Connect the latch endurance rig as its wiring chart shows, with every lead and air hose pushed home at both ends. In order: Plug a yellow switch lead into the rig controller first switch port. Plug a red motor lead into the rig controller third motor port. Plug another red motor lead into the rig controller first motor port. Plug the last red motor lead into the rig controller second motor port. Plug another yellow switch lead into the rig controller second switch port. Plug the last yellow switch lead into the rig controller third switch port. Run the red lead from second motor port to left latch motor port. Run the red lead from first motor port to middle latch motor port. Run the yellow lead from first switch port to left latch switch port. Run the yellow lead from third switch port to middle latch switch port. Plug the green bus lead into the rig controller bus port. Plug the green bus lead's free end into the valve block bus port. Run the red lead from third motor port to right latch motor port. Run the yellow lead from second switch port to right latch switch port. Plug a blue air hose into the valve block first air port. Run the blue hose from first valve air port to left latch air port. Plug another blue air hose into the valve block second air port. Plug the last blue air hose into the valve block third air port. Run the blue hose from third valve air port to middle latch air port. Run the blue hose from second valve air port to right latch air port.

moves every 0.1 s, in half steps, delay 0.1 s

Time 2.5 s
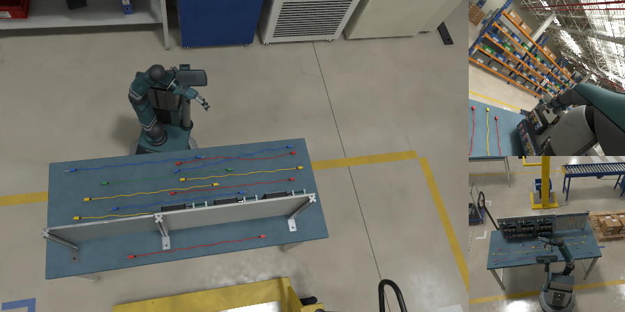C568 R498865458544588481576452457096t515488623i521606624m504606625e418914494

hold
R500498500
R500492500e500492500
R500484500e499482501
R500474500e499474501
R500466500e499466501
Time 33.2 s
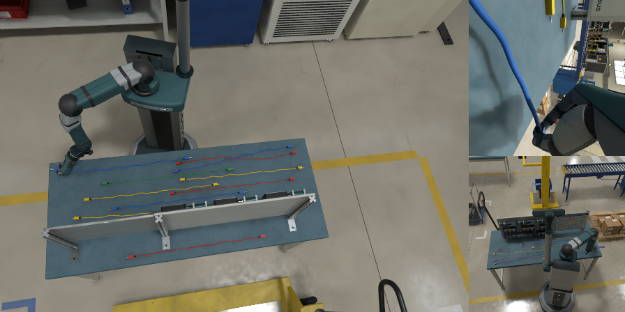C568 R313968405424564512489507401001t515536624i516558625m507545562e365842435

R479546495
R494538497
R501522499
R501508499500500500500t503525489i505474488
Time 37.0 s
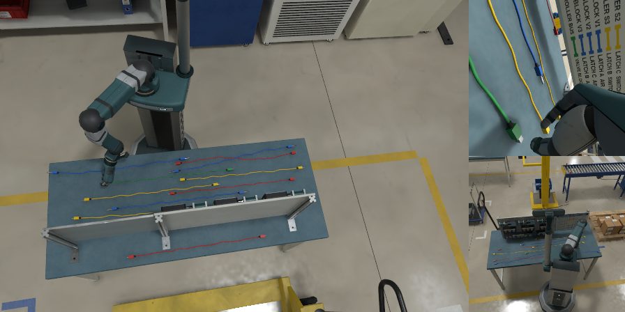C568 R376966391446584493512500401008t515530624i515564625m506543574e392832413

R500544500
R501534501
R503526500
R503516500
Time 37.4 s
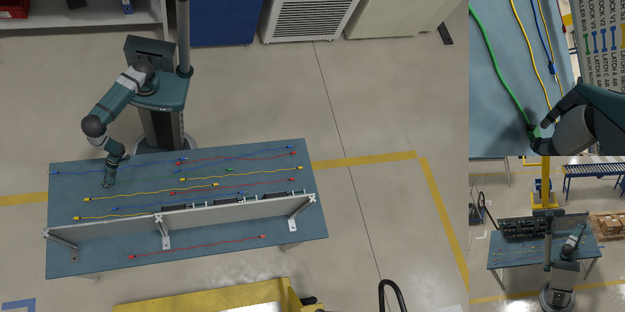C568 R376975391446584493512500401008t515530624i515564625m506543574e392842412

hold
R500500500
Rt500504500i501495500
hold
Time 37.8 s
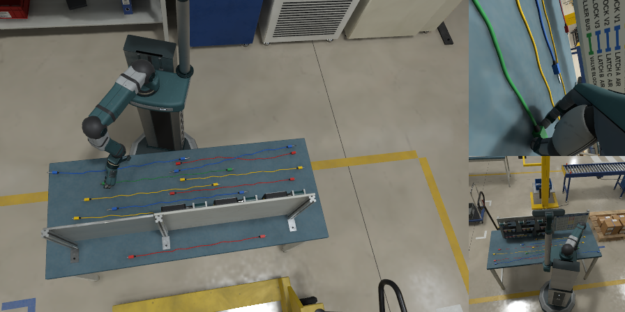C568 R376977391446584493512500401008t515530624i515563626m506543574e392844412

Rt500504500i501494500
Rt500504500i500494500
Rt500505499i500493498
Rt502515494i503484493m500500497
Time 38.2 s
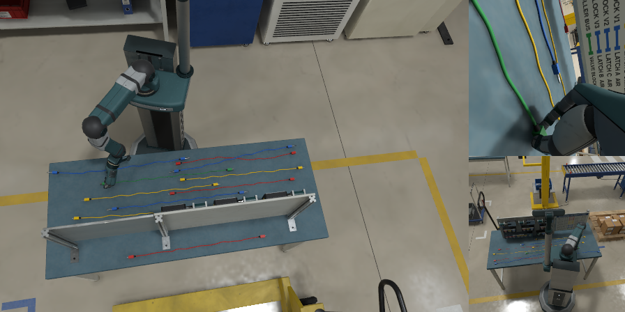C568 R376977391446584493512500401003t515533625i516559626m506543574e392844412

Rt502520492i504481491
Rt501512496i502489496m500500497
R501498501t501513496i501488495m500500497
R500482500t502515495i501485494m500500497
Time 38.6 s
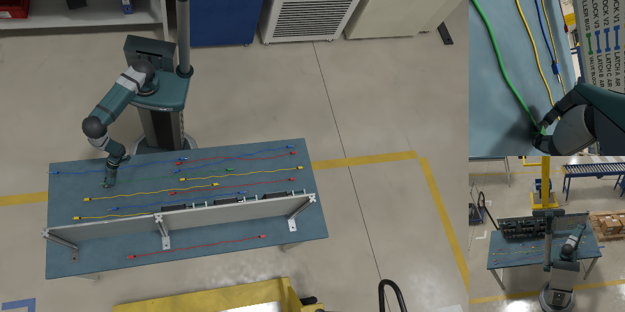C568 R376977391446584493512500401001t515534624i517558625m506543571e392844412

R499460499t501511497i501489496m500500497
R499448499t502511497m500500497
R500448500m500500497
R500466500m500500497
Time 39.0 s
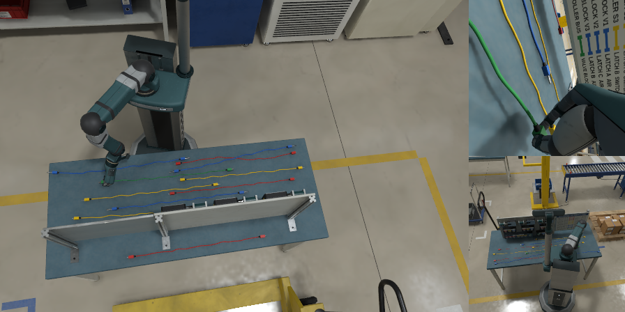C568 R376969391446584493512500401002t515534624i516558625m506544567e392837412

hold
Rm500501498
hold
hold
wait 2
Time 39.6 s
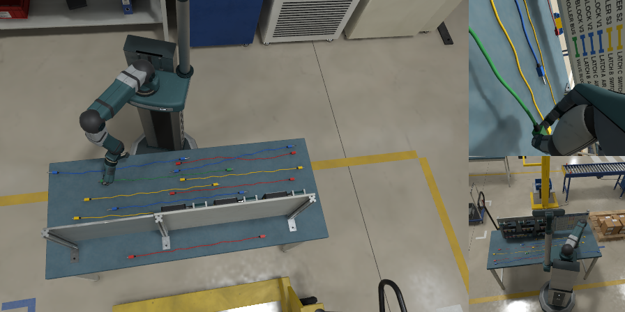C568 R376966391446584493512500401002t515534624i516558625m506545564e392832413

R468500494503504500500t501513495i502487495m500500499
R434500487506510500500t501515495i502486495
R409500481508512500500t502517494i503484494
R399500479508512500500t502520493i503481492
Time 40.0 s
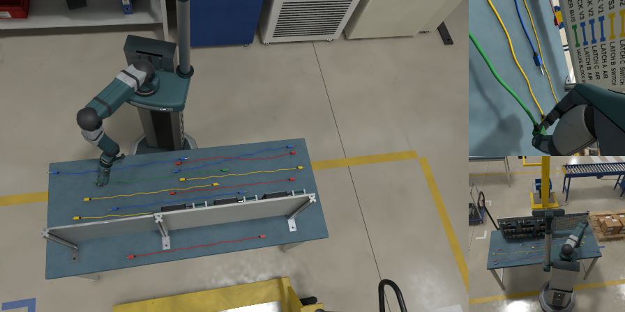C568 R367966389446584498507503400002t515534624i516558625m506545563e389831415

R396500479508512500500t503523491i505477490
R395500480508512500500t503526488i505474487
R393502481508510500500t504529487i506471485
R399508482507510499500t504532484i507468482
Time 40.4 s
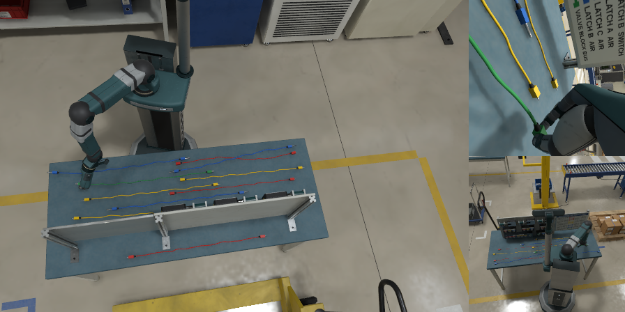C568 R345967385446584508499509400001t515535623i516558625m506545563e381831420

R420524484507506499500
R447540489506504500500
R473546495t504531485
R492540500
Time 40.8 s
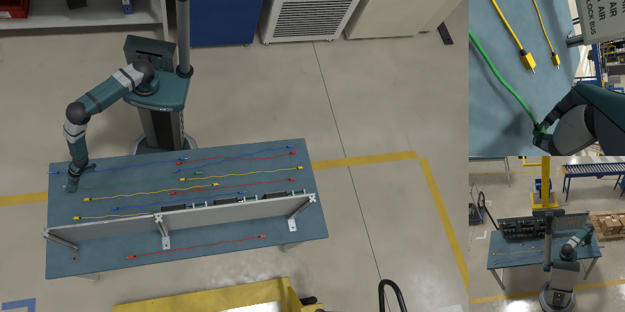C568 R330973383447584514495514401000t515536623i516558625m506545563e375838424

R501522501
R501506501t503522491i505477490
R501500499500500500500t501508498i501492498
Rt500499500i500501500
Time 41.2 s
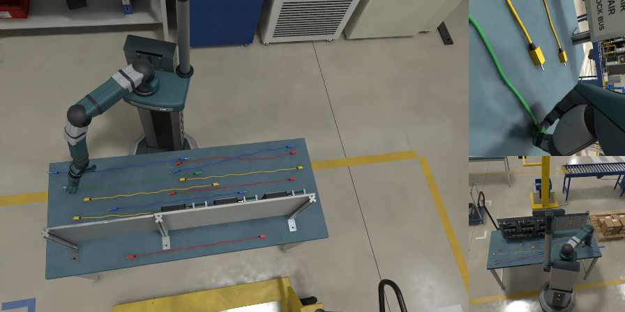C568 R330977383447584514495513401001t515536623i516558625m506545563e375843424

Rt500497500i500503500
Rt500496499i500505499
Rt500494500i499507500m500498503
Ri499507500m500499507
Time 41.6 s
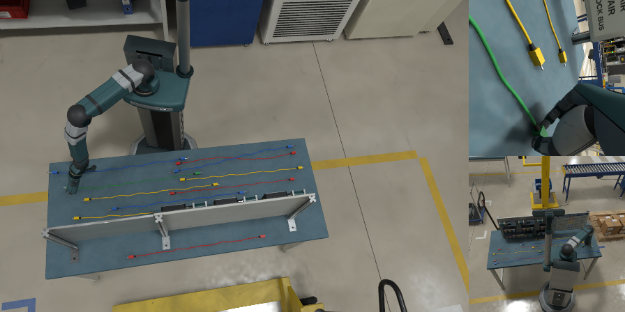C568 R330977383447584514495513401007t515531623i516562625m506545563e375843424

Rt500497501i499506500m500499505
Rm500500503
Rm500500502
Ri500501501m500500502
Rm500500502
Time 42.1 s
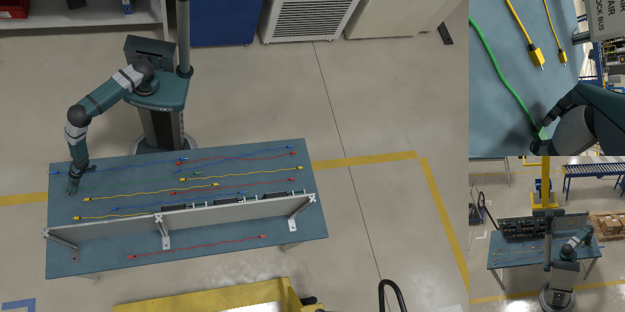C568 R330977383447584514495513401013t515527624i515568625m507543570e375843424

Rm500500502
R500498500m500500502
R507474499500498500500i500500501m500500502
R521448494500496500500t500501500i500499500m500501503
R549448482497492500500t501505499i501493498m500501501
R576464471494488500500t500501500i500497499m500501502
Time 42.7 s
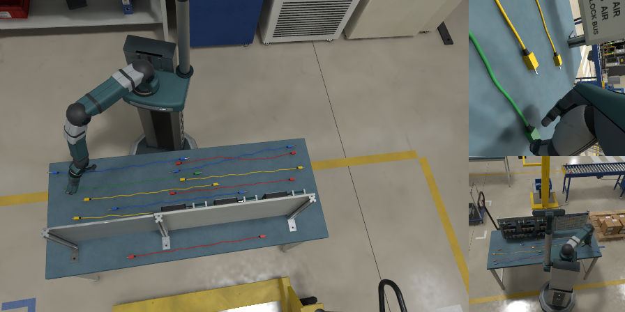C568 R332972382447584513496513401013t515528624i515568626m507543573e376838423

R594482463493486501500
R601492459492484500500i500502500
R604498459492482500500t500503499i500497499m500500499
R605496458492482500500t500499500i500501500m499500500
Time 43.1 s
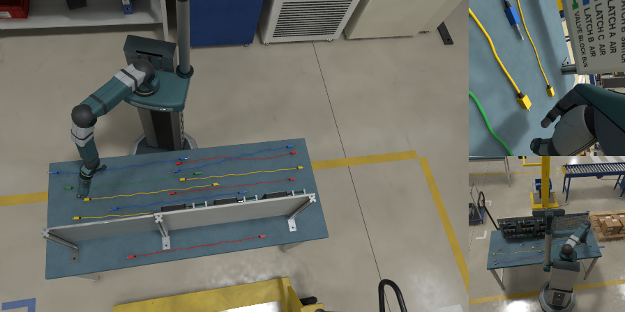C568 R350967375446584504506508401010t515529624i515565625m507544575e385832417

R608496458492480500500t500503499i500497500m500500499
R608498458492480500500t500499501i500500501m500500501
R607498456492482497500t501504499i501497499m500500499
R605498458492482497500t500499500i500501500m500500501
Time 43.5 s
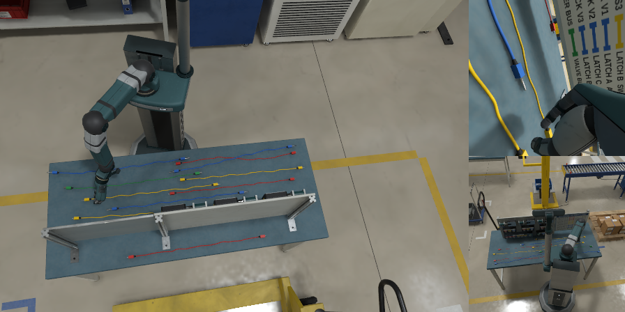C568 R372966365446584491520502402008t515531624i515563625m506544574e397832410

R596496463492482497500
R582498468493486498500t500497501i499502501
R550500481496492498500
R520500492
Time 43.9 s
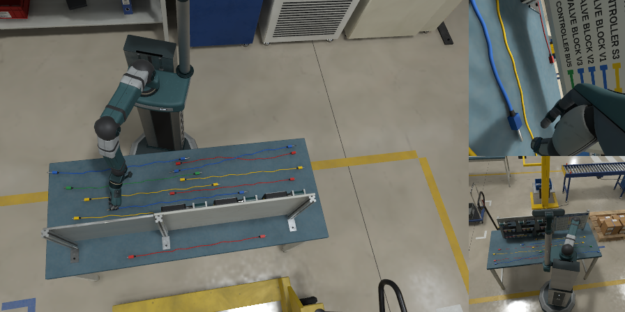C568 R391965357449584480532497405009t515530624i516564625m506544575e409832406

hold
R501500499500500500500
Rt500506500i500495500
hold
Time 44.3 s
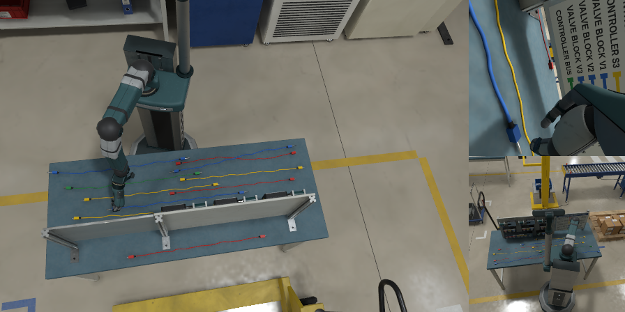C568 R394965356450584479533496406010t515529624i515565625m507544575e411833405

Rt500506500i501494500
Rt500505500i501495500
Rt500508497i501491497m500500498
Rt500502500i500498500m500500499
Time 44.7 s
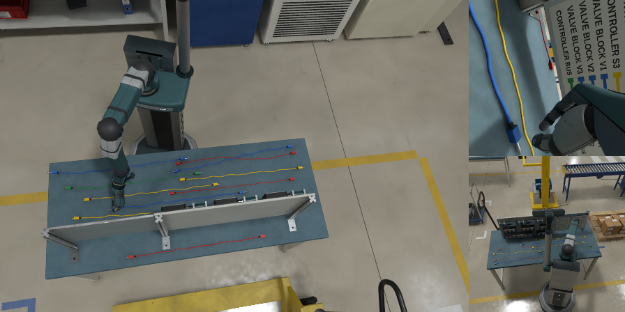C568 R394965356450584479533496406000t515536625i516558626m507544575e411833405

R497502500t500508497i501492497m500500498
R485514498504500502500t502515494i503485494m500500497
R473526495507502502500t500501500i500498500m500500501
R476536495507502502500t500499501i499501501m500500499
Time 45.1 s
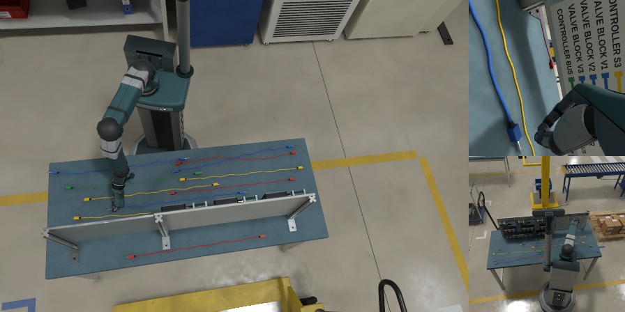C568 R393966356449584480533497406000t515542623i517552624m507544572e410834405

R486538497t500497501i499503501m500500502
R497524500t500497501i499503501
R500508500
R500500500i500501500
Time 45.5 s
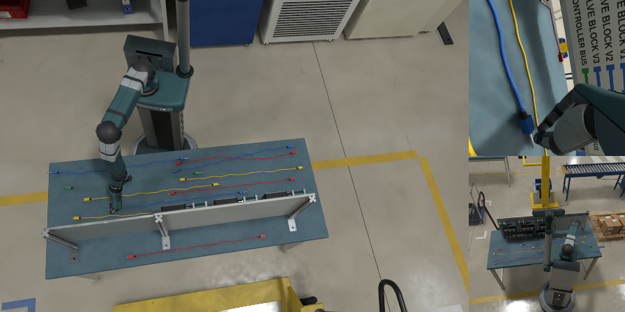C568 R389973355449584483532500405000t515539624i516555625m507544573e408840405

hold
Rt500495500i499505500
R500498500494502500500t500490500i499510500
R499500501490504498500
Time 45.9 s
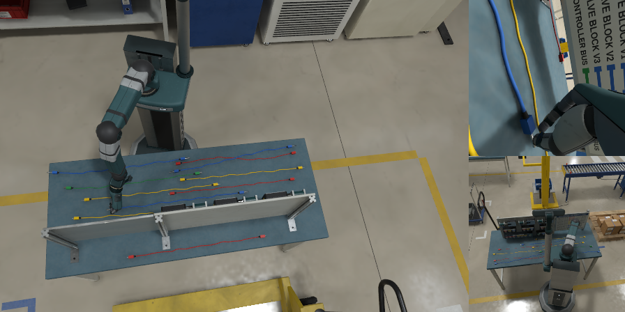C568 R389973355449584482532500405001t515535624i516558626m507544574e408840405

R497510503493504498500
R499520501
R506520500i500501500
R515516502500498500500
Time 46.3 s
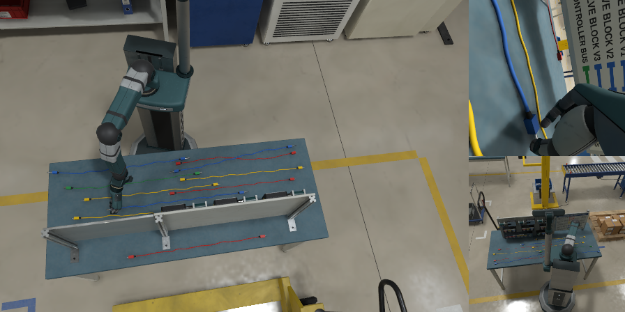C568 R389976355449584480530496405011t515528624i515565625m507544574e408843405

R524508505500496500500
R525502504500494500500
R515500502
hold
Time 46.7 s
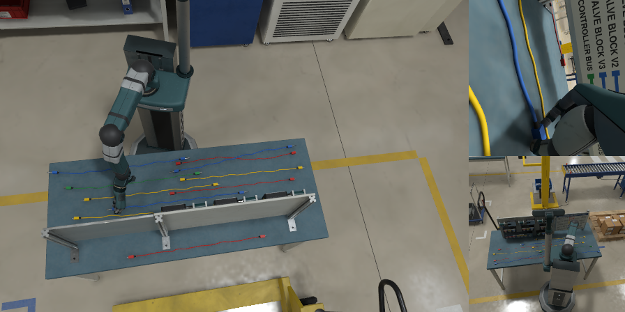C568 R393977356450584479533496406012t515528624i515565625m507544574e410845404

R501500501
Rt500505500i500495500
hold
Rt500505500i500495500
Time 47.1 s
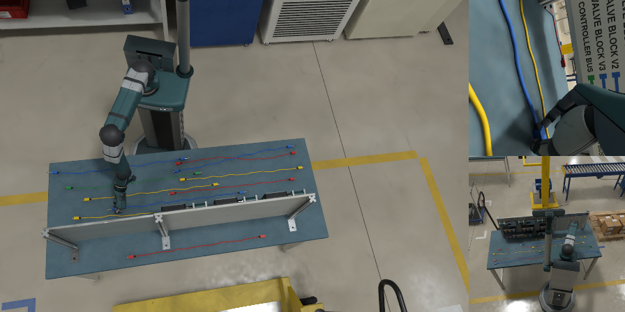C568 R394977356450584479533496406009t515530624i515563626m507544574e410845404

Rt500505500i500495500
Ri501495500
Rt501504499i501495499
Rt502514495i503485494m500500498
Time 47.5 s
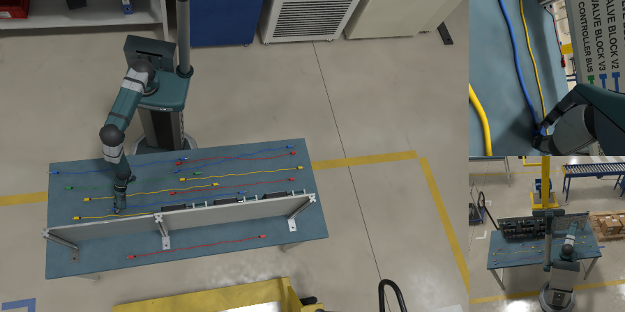C568 R394977356450584479533496406003t515533625i516559626m507544574e410845404

Rt503524490i504476489m500500497
Rt504528488i505474487m500500497
Rt504528488i504474487m500500497
R500498500m500500497
